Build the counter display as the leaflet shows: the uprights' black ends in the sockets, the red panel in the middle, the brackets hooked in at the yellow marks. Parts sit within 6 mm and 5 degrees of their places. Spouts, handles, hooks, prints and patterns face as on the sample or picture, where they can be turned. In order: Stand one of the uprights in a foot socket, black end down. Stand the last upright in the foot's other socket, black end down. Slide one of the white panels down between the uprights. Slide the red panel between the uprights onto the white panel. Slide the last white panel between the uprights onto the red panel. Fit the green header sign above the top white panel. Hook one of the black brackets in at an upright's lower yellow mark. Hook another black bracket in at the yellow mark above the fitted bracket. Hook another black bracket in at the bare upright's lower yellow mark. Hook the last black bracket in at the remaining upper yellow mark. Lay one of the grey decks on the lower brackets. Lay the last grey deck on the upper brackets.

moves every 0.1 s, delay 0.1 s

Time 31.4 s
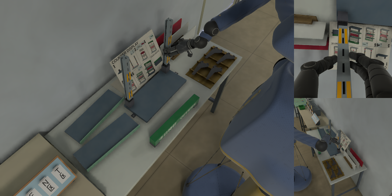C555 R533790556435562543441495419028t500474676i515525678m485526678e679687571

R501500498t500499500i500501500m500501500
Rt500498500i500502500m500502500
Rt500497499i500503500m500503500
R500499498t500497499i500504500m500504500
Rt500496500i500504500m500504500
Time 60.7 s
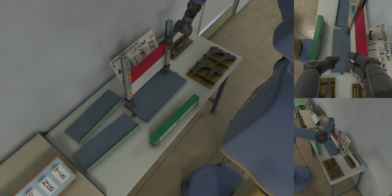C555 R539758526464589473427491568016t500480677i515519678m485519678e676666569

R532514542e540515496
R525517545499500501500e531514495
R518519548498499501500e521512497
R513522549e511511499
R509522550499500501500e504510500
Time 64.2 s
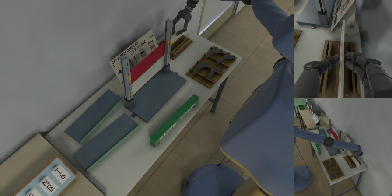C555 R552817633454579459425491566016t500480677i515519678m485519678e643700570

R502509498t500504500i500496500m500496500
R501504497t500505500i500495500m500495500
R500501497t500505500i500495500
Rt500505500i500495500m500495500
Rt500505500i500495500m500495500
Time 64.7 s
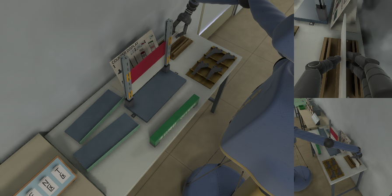C555 R552823633453578459426490566008t500484677i515515678m485515678e643704570

Rt500502500i500499500m500495500
Ri500499499m500499499
Rt500510496i500492497m500494497
Rt500519491i500485494m500487494
R501498498t500524487i500481491m500482492
R502497498
Ri500481492m500482492
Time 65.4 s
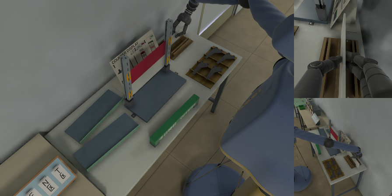C555 R552823633453578459426490566001t500488676i515512678m485511678e643704570

hold
hold
R500483498
R501468498
R502459498
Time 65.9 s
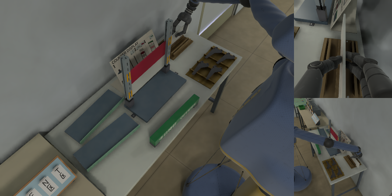C555 R552820633453578460426490566001t500488676i515512678m485511678e644703570

R506457496
R516455494500499500500
R525452491e527470502
R522449488500498500500e526466502
R512445485501497500500
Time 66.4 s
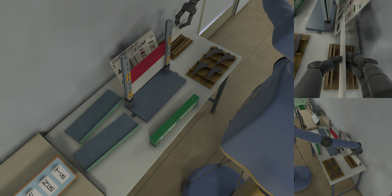C555 R560797631453579460425489566001t500488676i515512678m485511678e658687572

R498445481501496500500
R487445480501497500500
R478448478501497500500
R473451477501497500500
R470454476e485480498
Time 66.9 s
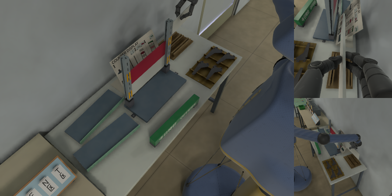C555 R555771621455580460422486562001t500488676i515512678m485511678e668671571

R468457475500498500500e483481498
R466458473501498501500e482481497
R465459471501498501500
R466461470
R466463469500499500500
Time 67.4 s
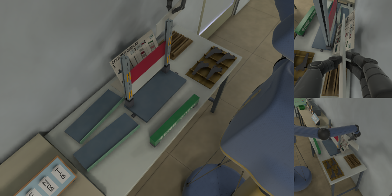C555 R538750609455580460421485559001t500488676i515512678m485511678e664661569

R466464467500499500500
R466465465e482488497
R467466463e484489497
R469467462e484491497
R471468459e486492497
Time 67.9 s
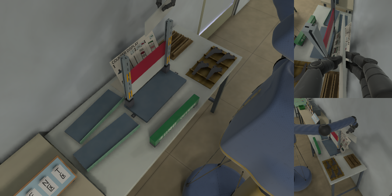C555 R520733592456580460420485558001t500488676i515512678m485511678e657654567

R472469457e487492497
R474471456e488495498
R476472454499501501500e489496498
R479473451498502500500e492496498
R482474449498502500500e493498499
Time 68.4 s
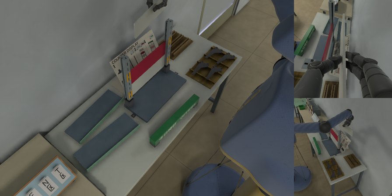C555 R506719570455580460421485559001t500488676i515512678m485511678e652649566

R486475448498502500500e495498499
R489477447498502500500e495498499
R492479445497502500500e498500500
R495480445497502500500e499500500
R499482445497503500500e502503501
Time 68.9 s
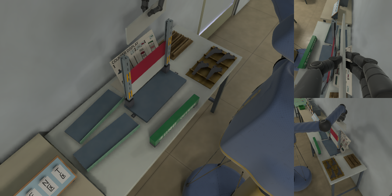C555 R499708542454579459423488563001t500488676i515512678m485511678e650647565

R501484448497503500500e502503501
R502493460497502500500
R502501475
R501503488
hold
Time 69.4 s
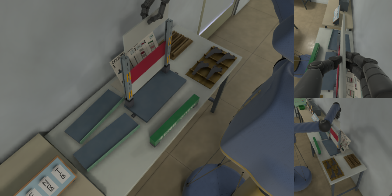C555 R499705523453578459426490566001t500488676i515512678m485511678e650648565

hold
R501497498
R501498498
R500503499500501500500
R499508500499502500500
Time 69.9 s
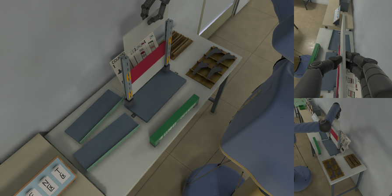C555 R499705523453578458426491566001t500488676i515512678m485511678e650648566

R499507499
R500503499
R501500497
R502499497
R502499497
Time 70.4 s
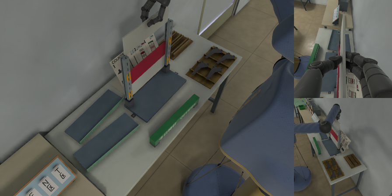C555 R499709523452577458427491567001t500488676i515512678m485511678e650651566

R502499497
R501499498
R501499499501500499500
R500500499
R499499498
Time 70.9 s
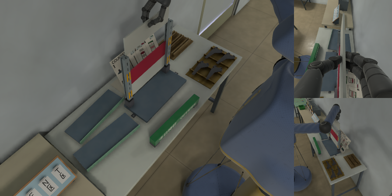C555 R499709523453578459427491567001t500488676i515511678m485511678e651651566

R499499499
R499499499
R500500498
R501501497501500500500
R501500497
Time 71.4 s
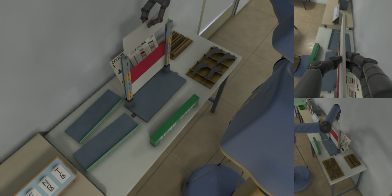C555 R499710523453578459427491567001t500488676i515511678m485511678e650651566

hold
hold
R500493498
R500488498501501499500e499492498
R501485498e499490497
R501486498501500499500e498491497
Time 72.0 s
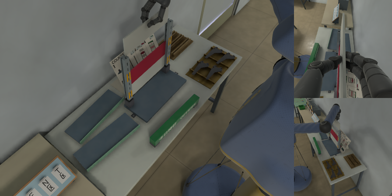C555 R499709523453578459427491568001t500488676i515511678m485511678e650650566

R501490498501500499500
hold
R500498498
hold
hold
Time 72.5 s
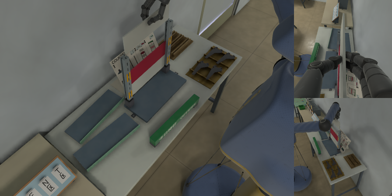C555 R499706523454579461427491568001t500488676i515511678m485511678e649647565

hold
R499501498499500501500
R498505499498500502500
R499507499
R500504499
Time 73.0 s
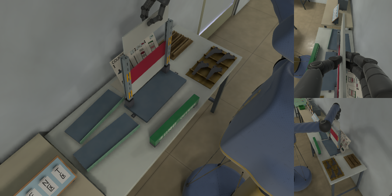C555 R498708523453578459427491568001t500488676i515512678m485511678e650649566

R501500498
R502498497
R503498497
hold
R502499498
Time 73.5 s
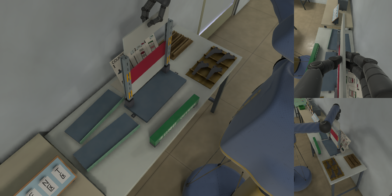C555 R499709523452578459427491568001t500488676i515512678m485511678e650650566

R501500498501500500500
R500500499
R499500499
R498500499
R498501499
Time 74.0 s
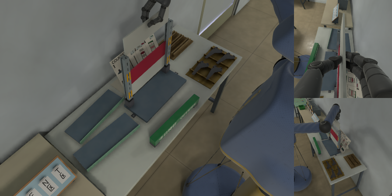C555 R499709523452578460427491568001t500488676i515512678m485511678e650650566

R499502498
R500501497
hold
R502498497
hold
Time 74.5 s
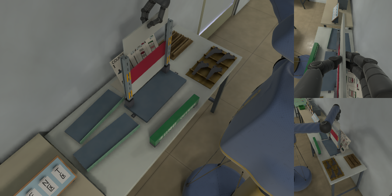C555 R499711523453578460427491568001t500488676i515512678m485511678e650651566

hold
R500508498
R500521497e500511503
R501533498t500522489i500481491m500481491e501516504
R501537498e500518504
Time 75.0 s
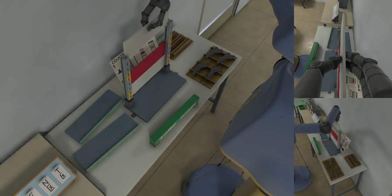C555 R499717522453578460427491568001t500488676i515512678m485511678e650653567

R501541498e500522505
R500540498e497522504
R501541498e498522504
R501538498
R501528498
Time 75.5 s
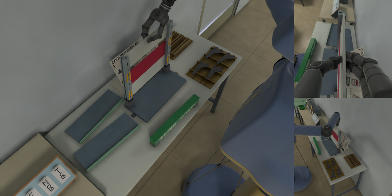C555 R499739522453578460427491568001t500488676i515511678m485511678e649662569

R500515498t500517492i500485494m500486494
R500505498t500506498i500495498m500495498
R501501498t500499500i500501500m500501500
Rt500498500i500502500m500502500
Rt500497500i500503500m500503500
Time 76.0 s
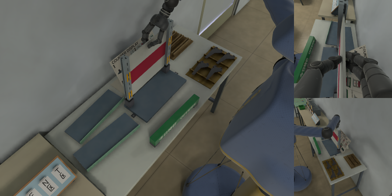C555 R499746522452578460427491568003t500487677i515513678m485512678e649667570

Rt500496499i500504499m500504499
Rt500494500i500506500m500506500
Rt500495500i500504500
R500499498
hold
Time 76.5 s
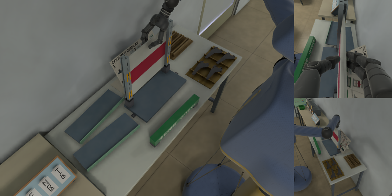C555 R499746522453578460427491568017t500480677i515519678m485519678e649667570

R500500498
hold
hold
hold
R500494499
R500488498
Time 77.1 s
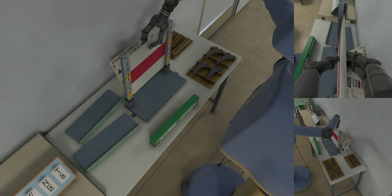C555 R499746522453578460427491568017t500479677i515519678m485519678e649668570

R500476498e501488498
R503466495t500496500i500504500m500504500
R513464484500502500500t500488500i500512500m500512500
R524473471499503501500t500480500i500520500m500520500
R530494463499503501500t500483500i500517500e526505502
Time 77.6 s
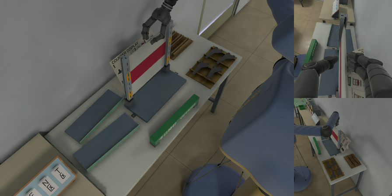C555 R502733519452578461429491569031t500472677i515526678m485526678e652662569

R530515460499501501500e523511503
R525530461499499501500
R521537465
R519541468499498501500
R518542468e506524503
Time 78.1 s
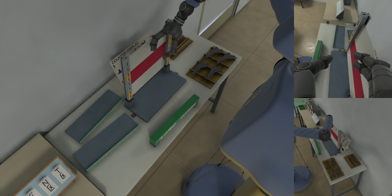C555 R515745500450577460430490570059t500458677i515540678m485540678e661668570

R518544469499498500500e502522502
R517544470500497500500e501523503
R516545471e499528502
R515544472500498500500e499529502
R515546472499498500500e498528501
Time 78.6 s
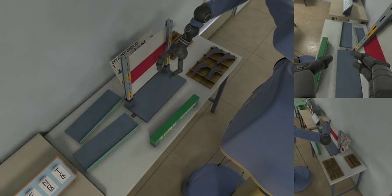C555 R524768485451576458427490568059t500458677i515540678m485540678e660680572

R515546472
R515545472500499500500
R515545472500499500500e496531499
R515545472e495530498
R515545471499499499500e493531497
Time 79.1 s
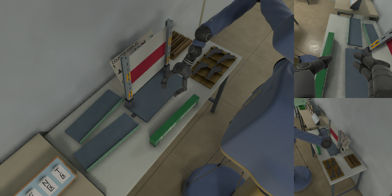C555 R532793471452576456425490566059t500458677i515540678m485540678e657695571

R516544470499500498500e494533497
R517543469499501498500e494535495
R518539466498503498500e495535494
R519534466498504497500e494531494
R513520478e498519496
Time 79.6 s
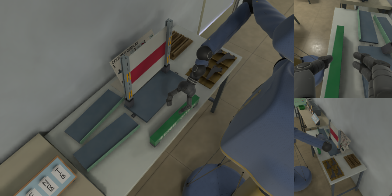C555 R541815455454576455426495567059t500458677i515540678m485540678e651712569

R505507491500502499500e502506500
R501500497
R500498498500500500500
R500498499
hold
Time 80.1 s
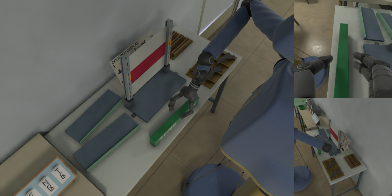C555 R543819451454577456428496569059t500458677i515540678m485540678e649717568

R500506499
R499519499
R499528499499500500500
R499530500e502516496
R500524500500500500500t500505500i500494500m500495500e501512497
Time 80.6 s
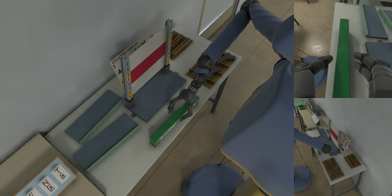C555 R543828452454577455428497569059t500458677i515540678m485540678e650722567

R500516499
R500508499t500505500m500495500
R500503499t500505500i500494500m500495500
Rt500505500i500494500m500495500
Rt500505500i500494500m500494500
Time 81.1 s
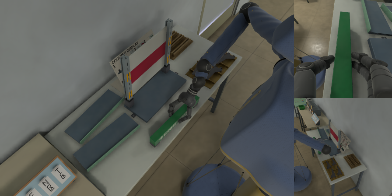C555 R542834452454577455428497569046t500465677i515533678m485534678e650727566

Rt500502500i500499500m500495500
Rt500500499m500499500
Rt500510497i500492497m500494498
R500492499t500520494i500484495m500487496
R499477500t500527491i500479494m500481494
R496462505t500525491i500480494e504474507
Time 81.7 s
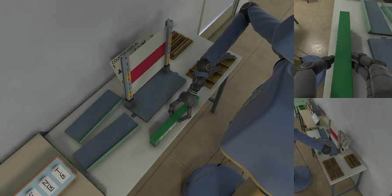C555 R543832452454577455428497569039t500468676i515530678m485530678e650726566

R491454512500499500500e504466508
R486451517499498500500e505463508
R484450520499498500500e506463507
R485450521e507463506
R486450521500498500500e510464506
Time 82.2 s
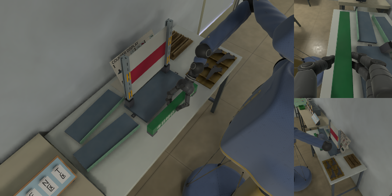C555 R537809460454576454427497568039t500469676i515530678m485530678e651710570

R486450521e509466504
R486450521500498500500e509467503
R487450521e509467502
R487450521e510468502
R487450521501499500500
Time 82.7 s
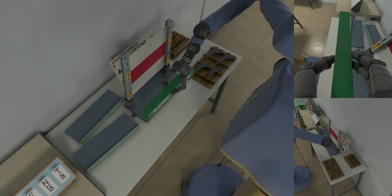C555 R530783472455576452425497566039t500469676i515530678m485530678e655692572

R487450521501498501500
R487451522e508473498
R487450522501499500500e508473499
R487450522501499500500e505474497
R488451522501499500500e507476498
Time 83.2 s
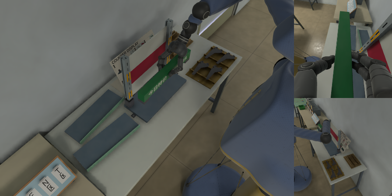C555 R523758484456576452423496564039t500469676i515530678m485530678e658677571

R488451522501499500500e505475497
R487451522502499500500e502477497
R486451523e500477496
R486452524501499500500e500478496
R486453525501499500500e499479496
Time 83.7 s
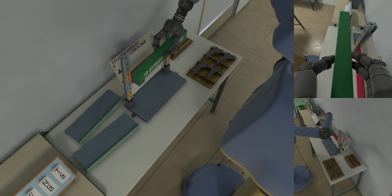C555 R517733497457577453422495563039t500469676i515530678m485530678e659664570

R485453525e496481496
R483455527e493479495
R481459530501500500500
R477471532500501500500
R473488532499503499500
